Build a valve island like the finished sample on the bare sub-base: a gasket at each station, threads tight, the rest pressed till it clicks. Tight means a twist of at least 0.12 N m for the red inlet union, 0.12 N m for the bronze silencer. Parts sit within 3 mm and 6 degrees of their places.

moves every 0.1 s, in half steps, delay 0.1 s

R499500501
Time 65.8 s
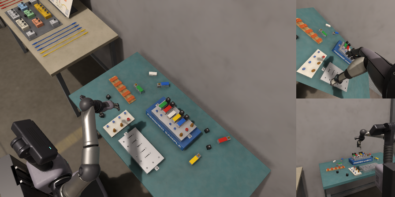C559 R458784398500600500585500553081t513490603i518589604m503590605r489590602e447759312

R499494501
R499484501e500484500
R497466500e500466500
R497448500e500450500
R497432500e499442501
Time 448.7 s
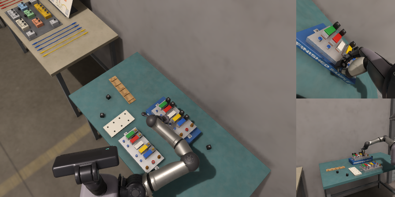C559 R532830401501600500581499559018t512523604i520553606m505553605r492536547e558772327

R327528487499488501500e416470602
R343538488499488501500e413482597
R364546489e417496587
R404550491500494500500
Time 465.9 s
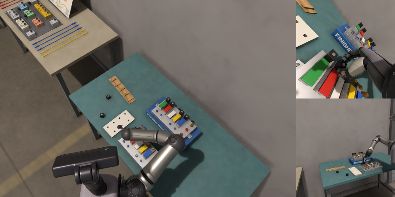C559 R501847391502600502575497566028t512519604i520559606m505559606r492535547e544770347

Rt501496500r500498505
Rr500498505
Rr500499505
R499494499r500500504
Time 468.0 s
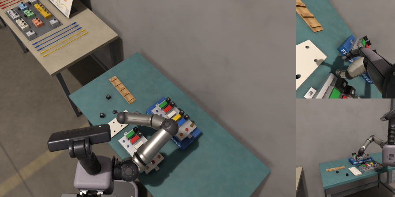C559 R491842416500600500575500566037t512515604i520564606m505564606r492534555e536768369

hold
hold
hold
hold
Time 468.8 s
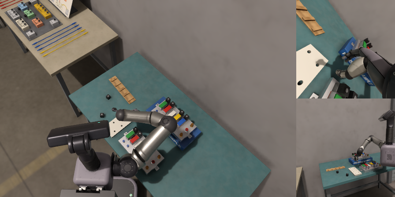C559 R491842416500600500575500566037t512515604i520564606m505564606r492534555e536768371

R489500509500492500500t500501501
R478500520500480500500
R463502536500462500500t500501500
R447504552500446500500
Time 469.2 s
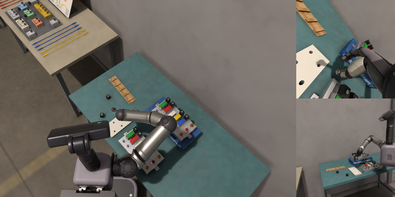C559 R489842419500600500570500571035t512515605i520563606m506563606r492534555e535768372

R435506565500434500500
R427508574500426500500
R424508577500422500500e475508526
R423508578501420501500
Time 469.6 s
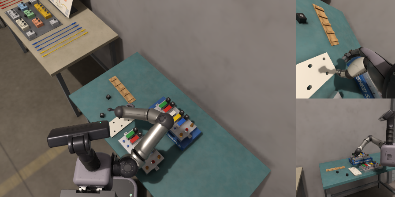C559 R479843429501600499541501591035t513516604i520563606m506563606r492534555e531768376

R423506578501420501500
R421506580503418500500
R421506580503418500500
R420506581501418501500
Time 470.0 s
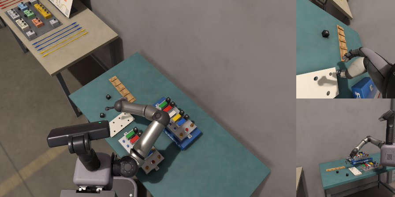C559 R468845441501600499500501600035t513516604i520563606m506563606r492534555e525769380

R421506580501418501500e450524538
R420506581501420501500e446534539
R421508580503420503500
R420510581503420503500
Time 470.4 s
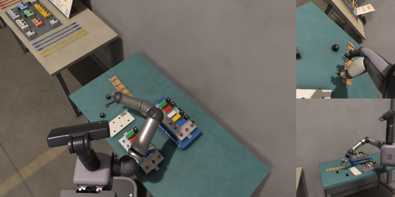C559 R456846453501600499459502591035t513516604i520563606m506563606r492534555e517773386

R423518581503422503500
R427526574503426503500
R442540558503440503500
R458546538500458503500
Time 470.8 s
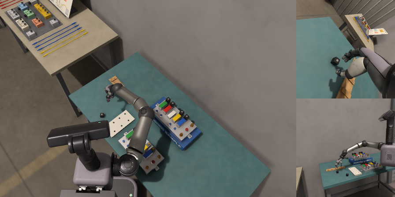C559 R446850465501600500428501569035t513516604i520563606m506563606r492534555e506787393

R476538519501474501500
hold
hold
hold
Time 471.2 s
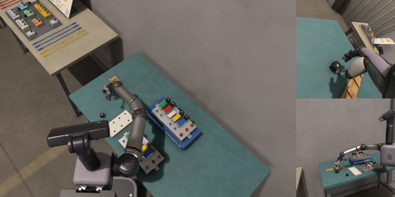C559 R443854468500600500420500560035t513516604i520563606m506563606r492534555e500793394

hold
hold
R497514500500502500500
R497528500
R496538499499504501500
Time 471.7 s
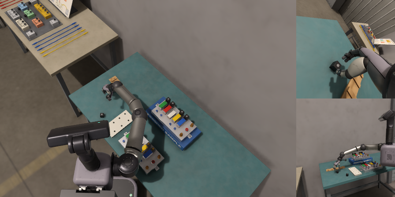C559 R443855468500600500420500560035t513516604i520563606m506563606r492534555e500794394

R497538497
hold
R500514497
hold
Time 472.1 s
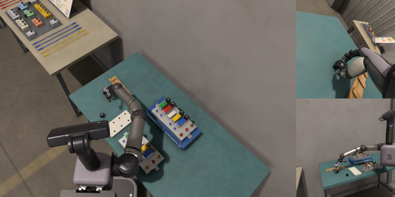C559 R442861468500600499421500562035t513516604i520563606m506563606r492534555e498797394

hold
R499500499
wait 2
Rt500504500i500494499m500495499
Ri500493499
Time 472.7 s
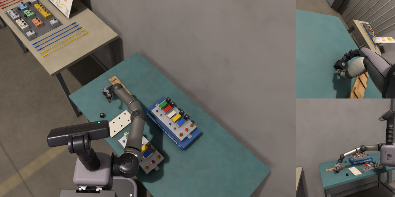C559 R443861468500600499421500562035t513516604i520563606m506563606r492534555e498797394

Rt500504500m500495500
Rt500504500i500496500m500496500
Rt500504500i500496500m500496500
Rt500504500m500495500
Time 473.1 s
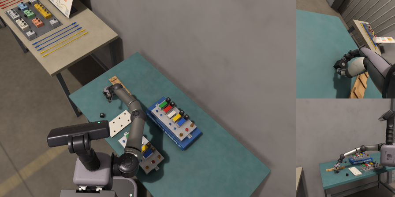C559 R443861468500600499421500562025t513520604i520556605m506558605r492534555e498797394

Rt500499500i500501500m500495500
Rt500506498i500498499m499498499
Rt502520494i499491498m499493497r500501498
Rt503532487i498485495m499488494r500500497
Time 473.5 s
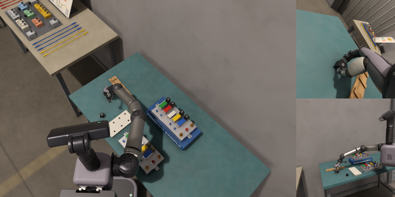C559 R442861468500600499421500562022t513520605i520555605m506554606r492534555e498797394

R499496499t504533485i498483494m499485492
R499488499t504532485i497482493m499484492r500500498
R500474497r500500498
R505450489501496499500r500500498e530474495
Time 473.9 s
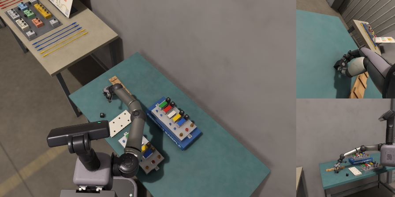C559 R442861468500600499421500562018t513524604i520554605m504554605r492534552e498797394

R515428476501490499500r500500498
R541420445501476501500
R566426414500462500500r500500498
R588440385500452500500
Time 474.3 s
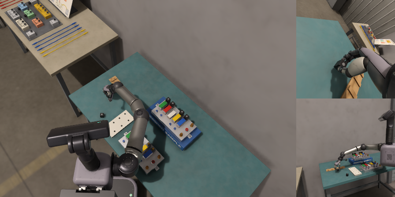C559 R444853466500600500419500558018t513524604i519555605m504554605r492534550e504792393

R600454369500446500500
R604462362500442500500t503531486r500501498e637496420
R604468359499440501500
R606470358497438500500
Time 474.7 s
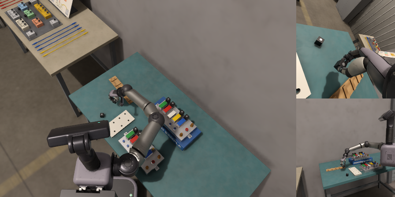C559 R458845448500600501407500536018t513524604i519555605m504554605r492534548e525788384

R606470358497438500500
R606470358499438499500r500501500
R604472359499440499500
R604472359500440500500
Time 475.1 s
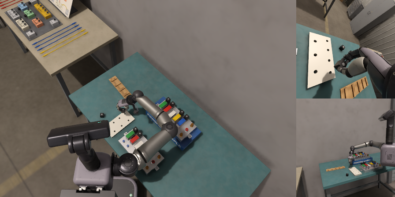C559 R474841427500600501400500506018t513524604i519555605m504554605r492535547e541788369

R607474359497440500500
R607478359497438500500
R607482359497438500500
R607488359497438500500t502531486i499481493
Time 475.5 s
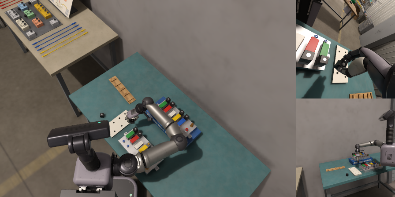C559 R493837403500600501404500471018t513524604i519555605m504554605r492536547e553787348

R604494359497440500500
R596508370497444500500
R582522388497452500500
R560534419497464500500
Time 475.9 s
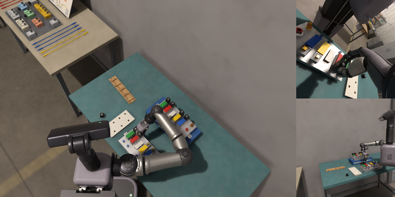C559 R508836383500600501417500444018t510524604i521553605m504555605r492536547e557789330

R537538450
R518530476499488499500
Rt506532485i496484493
hold
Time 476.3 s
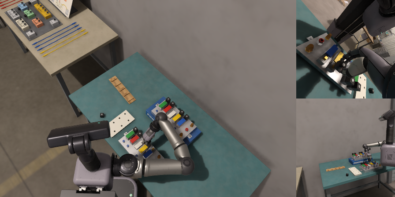C559 R514841375500600500425500434018t510523604i521553605m504555605r492536547e557790325

hold
R499500499
hold
hold
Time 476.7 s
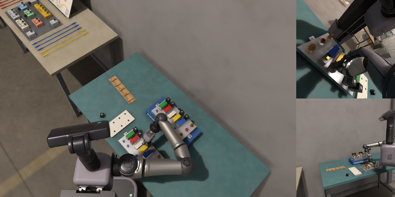C559 R514842375500600500425500434018t510524604i519553605m504554605r492536547e557790325

R497500500497502500500
R499500501496504499500
R499502501493506499500
R499502501493508499500
R499504501
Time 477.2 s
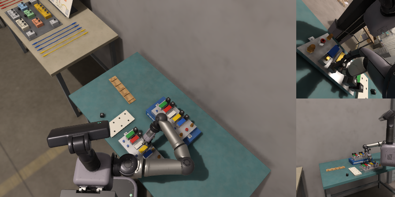C559 R515842375500600498424499435018t510524604i519553605m504554605r492536547e557790326

R497506500496504499500
R497510500
R497510500
R500510500t507532485i498482493
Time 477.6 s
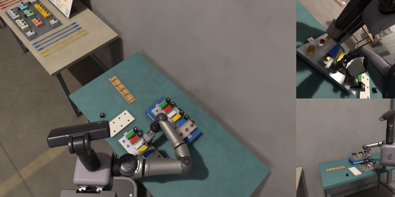C559 R514843375501600496422498437018t510524604i519553605m504554605r492536547e557790326

R500510500
R499512499
R499512499
R499512499
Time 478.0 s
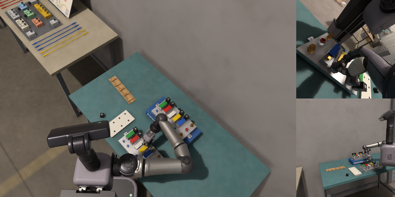C559 R515845375501600496422498437018t512523604i520553605m504554604r492536547e557790327

R499514499
R499514499
R499514499
R500516500
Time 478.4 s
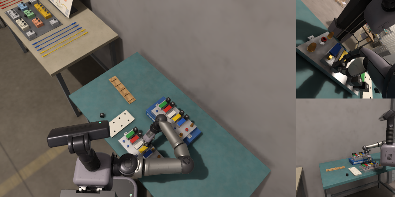C559 R514847375501600496422498437018t512523604i520553605m504554604r492536547e557790327

R500520500
hold
R500518500t505533485i498484494m500485494
R500512500
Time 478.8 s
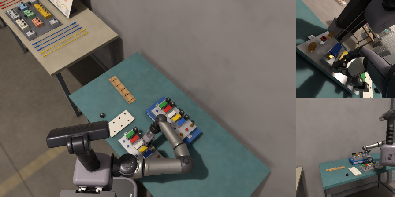C559 R514847375501600496422498437018t511523604i520553605m504554604r492536547e557790327

R500506500
R500500500
R500494500
hold
hold
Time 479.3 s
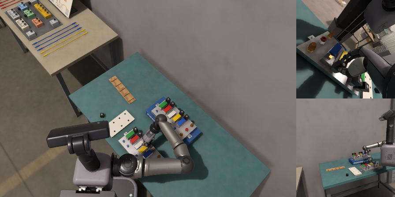C559 R514847375501600496422498437018t511523604i520553605m504554605r492536547e557790327

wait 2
Rt502518495i499491498m501492497
Rt500499500i500499500m500499500
Rt500498500i500501500m500501500
Rt500498500i500503500m499503500
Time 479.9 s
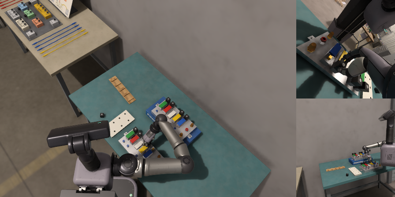C559 R514847375501600495422498437022t511521604i520555606m504555605r492536547e557790327

Rt500497500i500504500m499504500
Rt501494500i500507500m500507500r500499502
Rt501495500m501506500r500499504
Rt501497500m502503500r500499504
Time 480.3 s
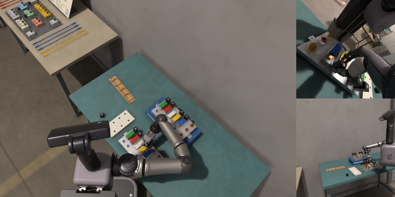C559 R515847375501600496422498437032t512517604i520561606m504562605r492535549e557790327

Rr500499505
Rm501500500r500499504
R497490500r500499504
R497474500
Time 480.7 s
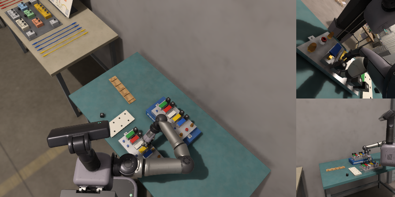C559 R515846375501600496422498437034t512516604i520562606m505562605r492534554e557790327

R486458509500504500500
R464446523500510500500
R432452545500518500500
R398468569503526500500e492492584
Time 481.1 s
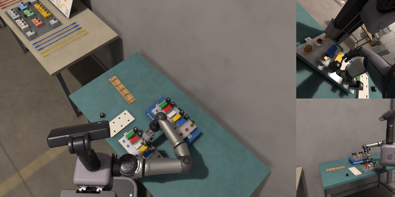C559 R511840377501600496420498440035t512516604i520562606m505562605r492533555e557789329

R376490586503530500500
R364504594503534500500
R359512595501536501500e465500624
R356518595501538501500e455504623
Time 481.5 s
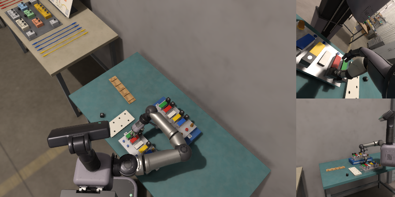C559 R495839389501600497412499452035t512516604i520562606m505562605r492533555e555788342

R355520597503538503500e445508621
R355520597504538501500e435506617
R355520597504538501500e426506615
R355520597504538501500
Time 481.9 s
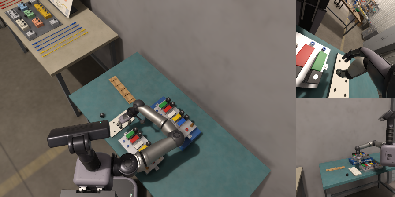C559 R471842406500600497404500472035t512516604i520562606m505562605r492533555e545789365

R355522597504538501500
R355524597504538501500
R358528594503536500500
R366536588504534498500
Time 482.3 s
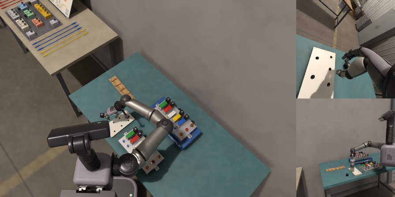C559 R453845419500600498401500488035t512516604i520562606m505562605r492533555e534789377

R389546573503530500500
R421552551503522500500e427530538
R453546532503514500500
R478532515
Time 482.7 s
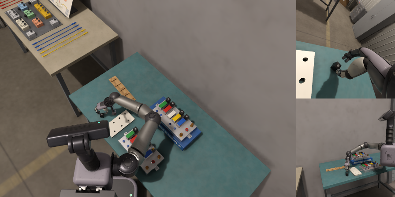C559 R437851430500600499400500503035t512516604i520562606m505562605r492533555e518790388

hold
hold
hold
hold
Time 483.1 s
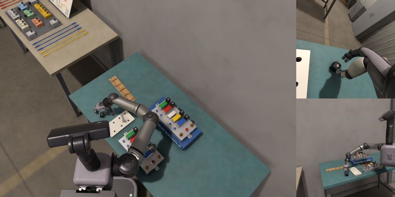C559 R435854431500600500400500505035t512516604i520562606m505562605r492533555e515793389

R499500499
hold
R499502499
R499516499
R499530499
R499540499
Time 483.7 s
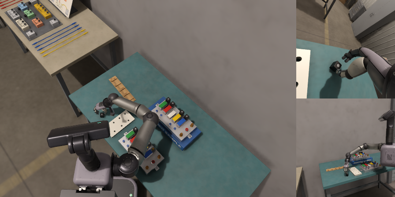C559 R435856431500600500400500505035t512516604i520562606m505562605r492533555e515793389

R499538499503498500500
R499528499
hold
R499506499500500500500
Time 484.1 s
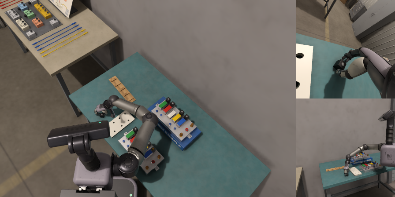C559 R435861431500600500400500504035t512516604i520562606m505562605r492533555e514796389

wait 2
R499498499
Rt500504500i500495500m500496500
Rt500505500i500494500m500495500
Ri500494500m500495500
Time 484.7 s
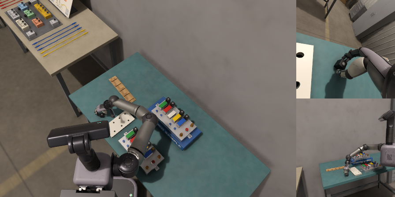C559 R435862431500600500400500504033t512516604i520562606m505562605r492533555e514796389

Rt500504500i500494500m500495500
Rt500504500i500494500m500495500
Ri500494500m500495500
Rt501500500i500498499m500499500
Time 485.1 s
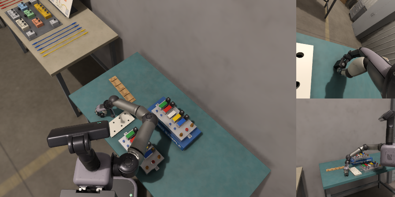C559 R435862431500600500400500504022t512521604i520555606m505556605r492533555e514796389

Rt502513497i499493498m500495498r500500499
Rt503526491i498487495m499489495r500500498
Rt504535484i497483493m499485492r500500497
R499498499t504533485i497482493
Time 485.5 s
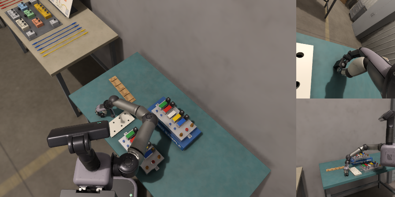C559 R435862431500600500400500504019t513522604i520553606m505554605r492533554e514796389

R499488499t504533485i497481492m499484492r500500498
R500474497r500500498
R507448493500498500500r500500498
R522426483500494500500
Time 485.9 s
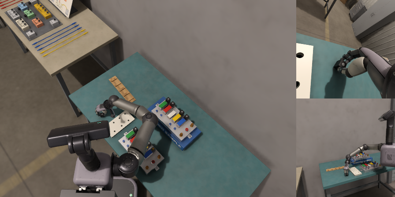C559 R435860431500600500400500504018t512523604i522552605m503554605r492534552e515795389

R556420456500486500500i495482493r500500498e567464467
R590426431500476500500e595472447
R620440410500470500500e616482425
R635454399500464500500t505534484r500501498e620490410
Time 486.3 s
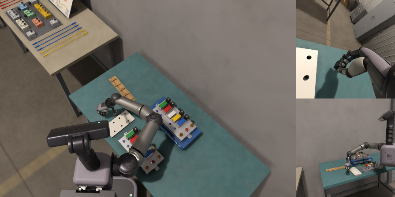C559 R444849425500600500400500497018t512522604i522552605m503554605r492534549e527790383

R640462394500464500500
R642468392499462499500
R642470392499462499500
R642470392499462499500i495481492r500501499
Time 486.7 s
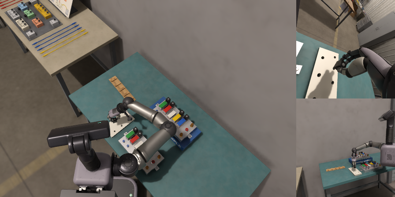C559 R462844412500600501402500481018t512523604i522552606m503554605r492534548e540789371

R642470392499462499500
R642472392499462499500
R643474391497462500500
R643478391497460500500
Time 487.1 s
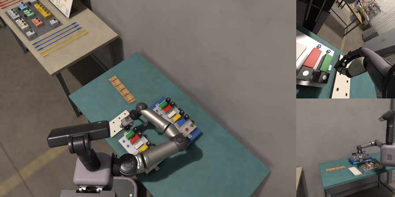C559 R486839394500600501408500461018t512523604i519553606m503553605r492535547e554788346

R643484391497460500500
R642490392499462499500
R631504401499464499500
R614518413499470499500e499510394
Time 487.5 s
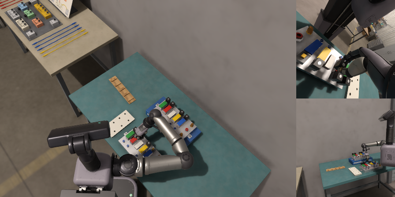C559 R508836377499600501418500443018t512523604i519553606m503553605r492535547e557790324

R583532436499478499500e495502427
R553538459497486497500
R526530481
R511518491499496499500
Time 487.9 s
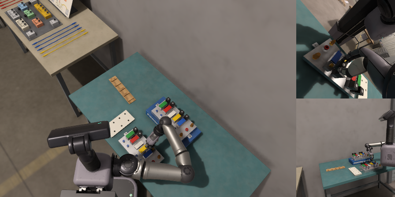C559 R520840368499600501424500435018t512523604i519553606m503553605r492535547e556791316

hold
hold
hold
hold
